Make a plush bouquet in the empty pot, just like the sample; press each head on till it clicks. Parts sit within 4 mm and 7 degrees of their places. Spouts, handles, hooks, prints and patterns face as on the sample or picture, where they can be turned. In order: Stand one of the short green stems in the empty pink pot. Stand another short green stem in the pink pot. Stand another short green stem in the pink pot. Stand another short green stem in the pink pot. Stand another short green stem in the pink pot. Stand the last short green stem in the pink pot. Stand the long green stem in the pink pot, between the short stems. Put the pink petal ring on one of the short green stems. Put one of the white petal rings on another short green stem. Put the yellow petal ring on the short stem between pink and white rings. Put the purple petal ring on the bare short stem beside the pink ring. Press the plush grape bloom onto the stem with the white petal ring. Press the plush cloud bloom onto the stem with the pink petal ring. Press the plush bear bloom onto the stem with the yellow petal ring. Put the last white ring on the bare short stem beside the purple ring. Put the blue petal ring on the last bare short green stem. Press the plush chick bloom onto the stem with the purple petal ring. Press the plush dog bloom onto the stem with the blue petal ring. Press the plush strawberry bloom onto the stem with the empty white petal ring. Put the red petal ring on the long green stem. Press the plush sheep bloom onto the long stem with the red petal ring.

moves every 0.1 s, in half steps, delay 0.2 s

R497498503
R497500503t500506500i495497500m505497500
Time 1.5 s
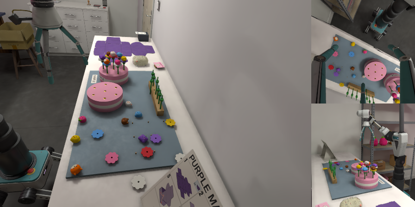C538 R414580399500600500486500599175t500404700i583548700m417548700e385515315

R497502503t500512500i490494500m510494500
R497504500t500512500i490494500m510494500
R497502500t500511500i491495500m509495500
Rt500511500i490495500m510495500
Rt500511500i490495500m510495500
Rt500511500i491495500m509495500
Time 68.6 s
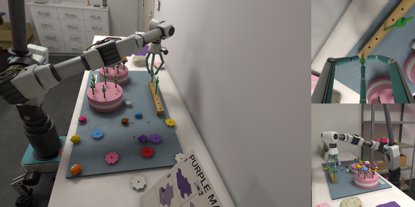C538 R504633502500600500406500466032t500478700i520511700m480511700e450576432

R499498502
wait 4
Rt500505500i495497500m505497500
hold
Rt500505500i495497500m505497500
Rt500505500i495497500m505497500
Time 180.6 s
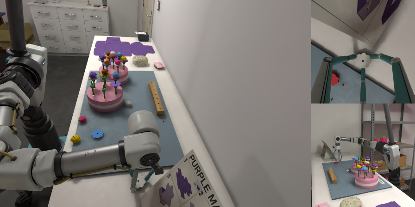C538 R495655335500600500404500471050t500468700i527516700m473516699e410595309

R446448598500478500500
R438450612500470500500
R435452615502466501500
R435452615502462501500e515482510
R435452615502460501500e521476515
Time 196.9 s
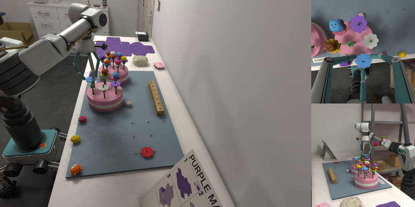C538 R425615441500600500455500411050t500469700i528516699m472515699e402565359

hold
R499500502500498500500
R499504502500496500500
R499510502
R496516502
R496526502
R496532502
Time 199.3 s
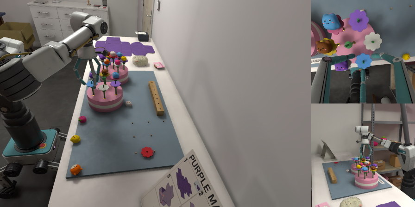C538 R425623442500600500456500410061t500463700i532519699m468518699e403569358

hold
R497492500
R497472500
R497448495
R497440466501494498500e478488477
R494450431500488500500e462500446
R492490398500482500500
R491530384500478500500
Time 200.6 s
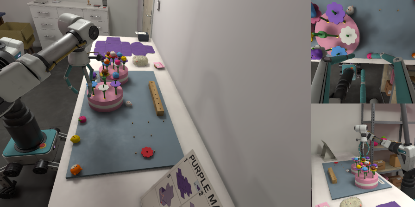C538 R424623415500600501474501403061t500463700i532519699m468518699e388579336

R491574384499474502500
R492574386499478502500
R493572388497482500500
R493562404
R493548422
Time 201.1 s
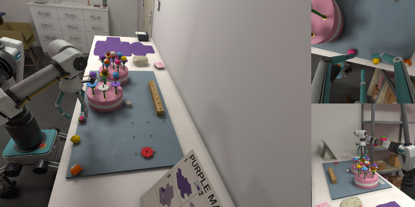C538 R423639390500600501493501400061t500463700i532519699m468518699e370594321

R495528455
R496512479
hold
hold
hold
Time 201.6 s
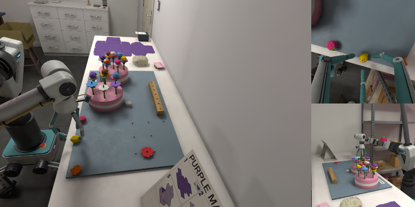C538 R422648377500600500496500400061t500463700i532519699m468518699e361598317

hold
hold
hold
hold
R500496503
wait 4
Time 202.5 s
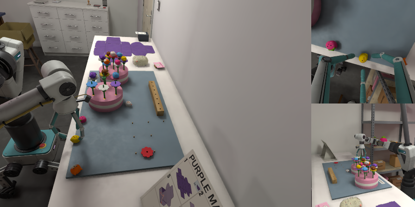C538 R422648378500600500496500400061t500463700i532519699m468518699e361598317

R499506502
R499516502
R499528502
R499532502
R497528503501502498500
R497520503
R496512502
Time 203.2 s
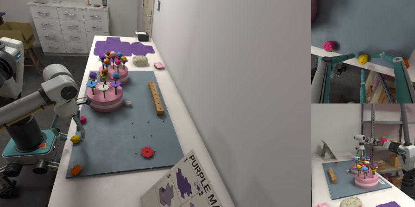C538 R422652378500600500496500400061t500463700i532519699m468518699e360599317

R497504500500500500500
hold
hold
hold
Rt500503499i498498500m502499500
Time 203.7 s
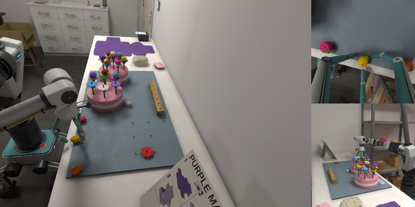C538 R422655378500600500496500400061t500463700i532519699m468518699e360600317

Rt500509499i493496500m507496500
Rt500512500i490494500m510494500
Rt500511500i490494500m510494500
Rt500511500i490494500m510494500
Rt500501500i499499500m501500500
Rt500505499i493496498m507497498
Rt500511496i485491494m514492494
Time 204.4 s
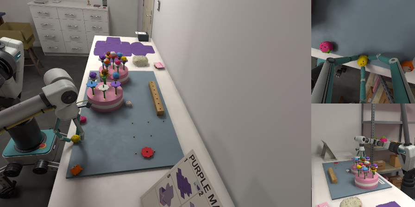C538 R422655378500600500496500400034t500477700i521512700m479512700e360600317

Rt500516494i480488492m520488492
Ri482489493m518488493
Rt500512496i489491496m513489495
Rt500509498i493493498m509490497
R497494503
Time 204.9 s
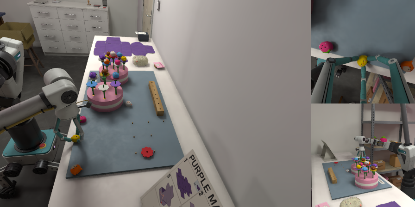C538 R422655378500600500496500400028t500479698i516511698m483512698e360600317

R499470504
R501442508500504500500i492492497
R510410526500518500500e539468516
R519394549500532500500e560452528
R532396578500548500500t500511497m508490497e584438545
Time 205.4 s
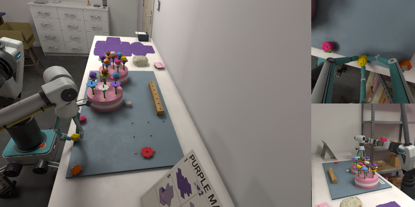C538 R423649378500600501495501400029t500478699i517510698m482511698e362598318

R541408598500560500500
R547422613500570500500
R551430618500576500500
R551434621498580499500t500513496i491491496m511488495
R553436623500582500500t500514496i489490496m513487495
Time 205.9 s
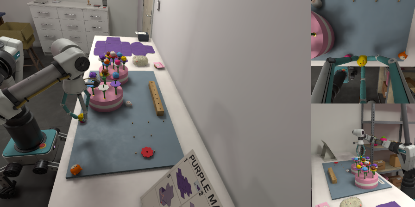C538 R431630395500600500458500409029t500478699i517510698m482510699e382585330

R553438623500582500500t500516495i487488495m515486494e574432599
R553438623500580500500e564430599
R551438621498576499500t500514496i491491496m511488495
R551436621500568497500t500510498i495493498m508490497
R551444624500558497500t500511497
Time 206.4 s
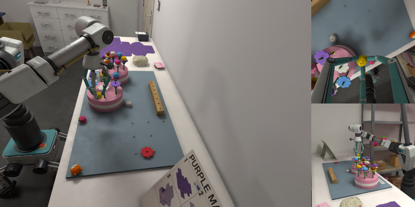C538 R442618420499600500415499447029t500478699i517510698m482510698e399570351

R552456620501546498500t500513497
R543484599501530498500t500513496i495493498m508490496
R530510571
R514518540
R505512517
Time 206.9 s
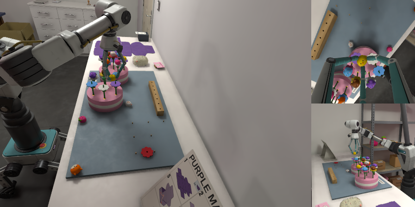C538 R453609444499600499402499481029t500477699i517510698m481510699e408563373

hold
hold
hold
Rt500514496i496493498m507489497
hold
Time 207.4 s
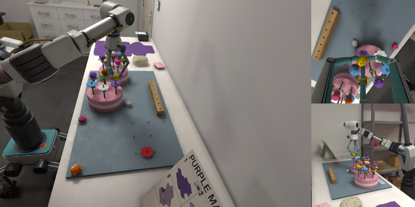C538 R455612447500600500402500481029t500477699i517510698m481510698e409564374

hold
hold
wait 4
R496500499500498500500i497492498m508490496
R494504498500492500500
R493510497500488500500
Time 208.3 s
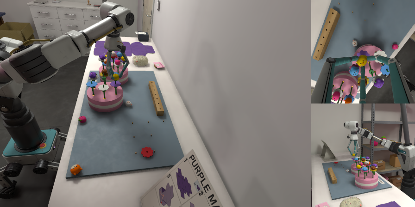C538 R455612447500600500402500481029t500478699i517510698m481510699e409564374

R494512498500484500500
R494512498
R496510499
R497510500
R496512502
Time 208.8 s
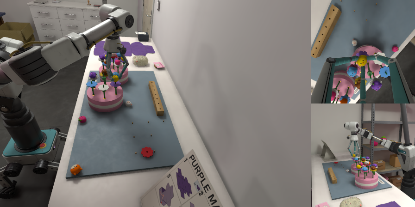C538 R454614446500600500404500474029t500478699i518509698m482510698e409565373

R497512503e499504494
R496514502
R497512503
R499512502
R499514502t500514496i495493498m509489496
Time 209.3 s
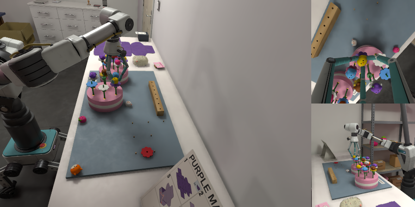C538 R454617446500600500404500473029t500478699i518509698m481510698e409566372

R499516502t500516495i493492497m511487495
R496514502t500513496i495493498m509488496
Ri493492498m511487495
Rt500515495i491490497m513486494
R499498502t500517495i490490497m513485494
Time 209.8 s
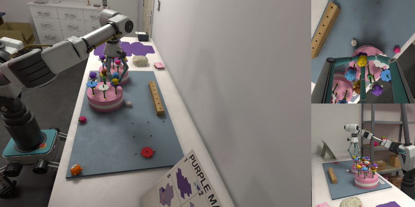C538 R454619446500600500404500473030t500477698i518509697m481510698e409567371

hold
hold
hold
hold
R497500503
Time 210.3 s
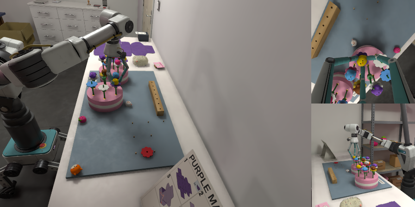C538 R454618446500600500404500473029t500477698i518509698m482509698e409567372

Rt500510497i495494498m508491497
Rt500502500i499499500m501498500
Rt500499500i501500500m499500500
Rt500499500i501501500m499501500
Rt500499500i502501500m498501500
Rt500498500i502501501
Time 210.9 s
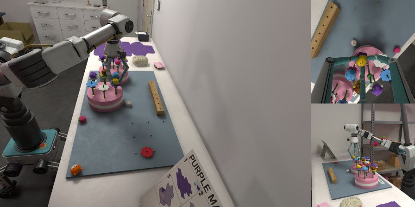C538 R454619446500600500404500473033t500475698i519509698m480510698e409567372

Rt500492500i509505501m492505500
Rt500488500i512508501m491506500
Rt500493501i510507501m493505501
Rt500498501i504503501m497503501
hold
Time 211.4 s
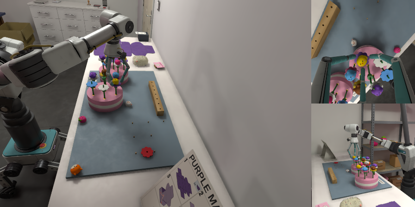C538 R454619446500600500404500473057t500464699i531518699m471516699e409567372

hold
R497488500
R497464500
R494450482
R487460443498498499500
R481488400500496500500
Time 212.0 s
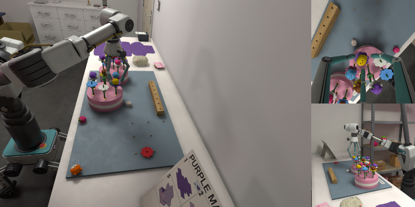C538 R454614445500600500404500473057t500465699i531517700m470517700e409565372

R475514372500496500500
R474528363500496500500
R473536365500494500500e440542390
R473538365499494502500
R472538366499494502500
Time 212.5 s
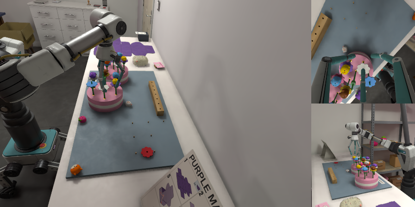C538 R450617421501600500404501471057t500465699i531517700m470517700e400571352

R472538366499494502500
R473538368497492500500
R475538366498492499500
R475538366498492499500
R473538365500494500500
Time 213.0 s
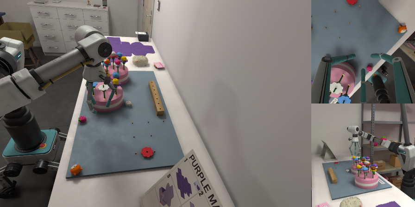C538 R444625393500600500406500466057t500465699i531517700m470517700e385581333

R473538368499494502500e417548443
R475538366499494502500
R475538366
R473542368499496502500
R475550372498496499500
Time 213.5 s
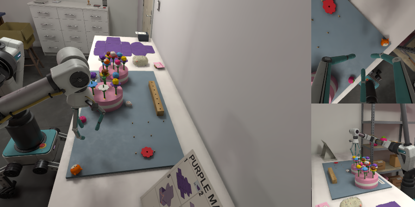C538 R439634365500600500408500462057t500465699i531517700m470517700e368591321

R477558389498496499500
R483562416
R488556449
R493536477
hold
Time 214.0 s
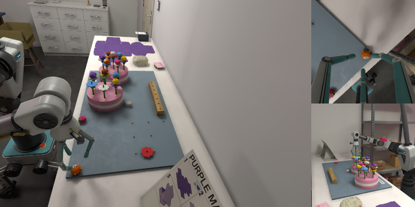C538 R435646343500600500408500460057t500465699i531517700m470517700e355600315

hold
hold
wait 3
R496506502
R497516500
R497526500
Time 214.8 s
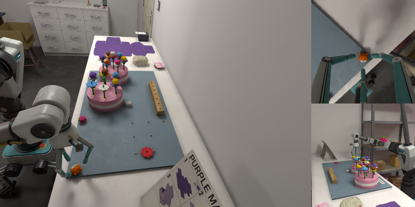C538 R435648342500600500409500460057t500465699i531517700m470517700e354601315

R499528502
R497524503
R497518503
R499510502500500500500
R497504500
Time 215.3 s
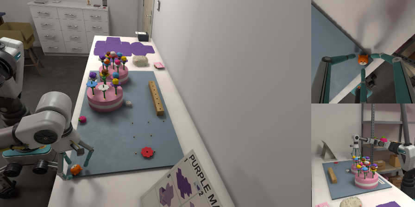C538 R435654342500600500408500460057t500465699i531517700m470517700e352602314

hold
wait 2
Rt500503500i497499500m502498500
Rt500508500i493496500m507496500
Rt500512500i489494500m510494500
Rt500512500i489494500m511494500
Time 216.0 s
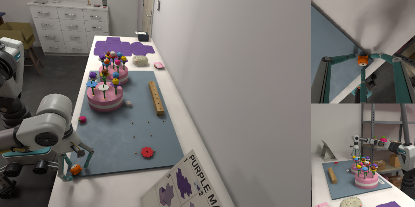C538 R435655342500600500408500460051t500468699i528516700m473516700e352602314

Rt500511500i490494500m510494500
Rt500503498i495497498m504498498
Rt500509496i488491494m510494495
Rt500513495i483488492m515492493
Rt500510497i487491495m511494496
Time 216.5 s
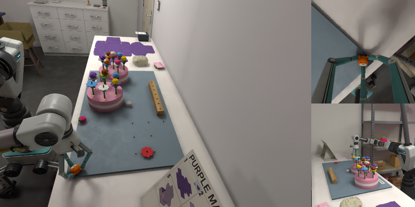C538 R435655342500600500408500460032t500477699i520513700m482511699e352602314

Ri488491496
R499494504m509495497
R497480513i489490496
R494464529
R491450562500494500500
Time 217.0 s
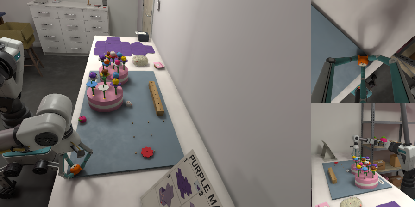C538 R435654342500600500408500460030t500478698i519512699m483510698e353602314

R490446592500486500500
R488444614499478502500
R486444622500474500500e552466519
R484444624500470500500
R484444624502466501500i489489496
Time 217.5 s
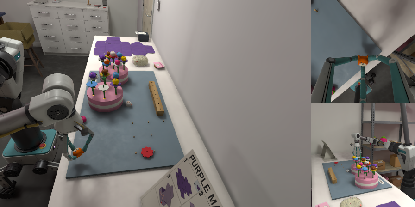C538 R433643362500600499414500449030t500477698i519512699m483510698e360598317

R484444624502464501500
R484446624502462501500
R484444624500460500500
R484444624500460500500
R484444624500460500500
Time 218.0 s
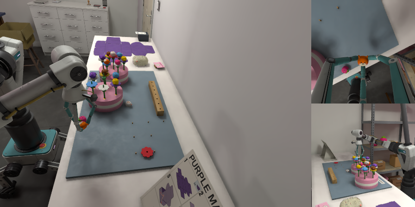C538 R431633385500600500428500430030t500477698i520511699m483510698e374589324

R484444624502462501500
R484444624502462501500
R484444624502464501500e548424568
R484446624500466500500i489488495m508495498
R483444623501470498500
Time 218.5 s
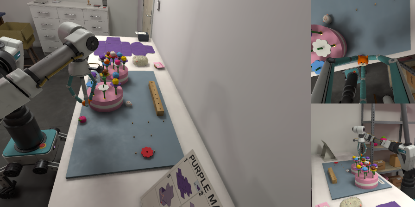C538 R429622411499600500451499413030t500477698i520511699m483510698e390579338

R483446623501476498500
R487454621503482500500e546454583
R488470604
R488486581500494500500
R492496548
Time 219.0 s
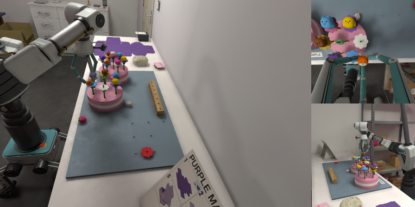C538 R426612437500600500466499406030t500477699i521511699m484509698e399565355

R494498523
hold
hold
hold
Rt500511497i487490495m506495498
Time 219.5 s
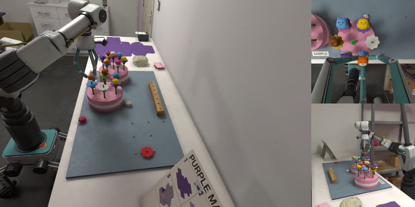C538 R425612441500600500467500406030t500477699i521511699m484509698e402564360

hold
hold
hold
R497500500
R497506500
R497510500
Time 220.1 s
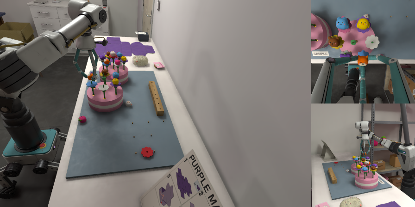C538 R425612441500600500467500406030t500477698i520511699m483509698e402564360

R497512500500498500500
R497512500
R497512500i488488495m507497498
R497512500
R499512502
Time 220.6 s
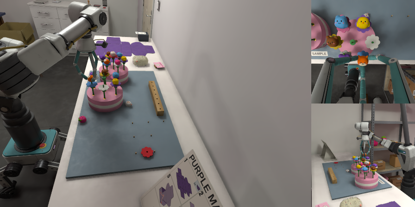C538 R425615441500600500468500405030t500477698i520511699m483509698e402565359

R499512502
R497512503
R496514502
R496514502m505496498
R496514502
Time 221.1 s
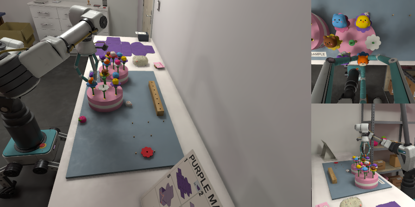C538 R425618441500600500468500405030t500477698i520511699m483510698e402567358

R499512502
R499510502t501513497i486487495m508495498
Rt501514496i484486494m510494497
R499506502t501516495i483485492m513492496
Ri482484492
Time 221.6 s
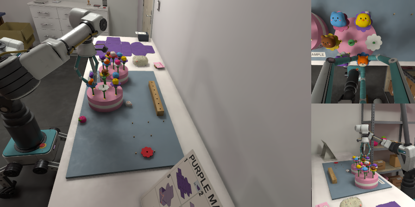C538 R425620441500600500468500405029t500478698i520511698m483509698e402567358

Rt501515496
Rt501514496i482484493
R499498502
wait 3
R497498500
hold
hold
R497498503
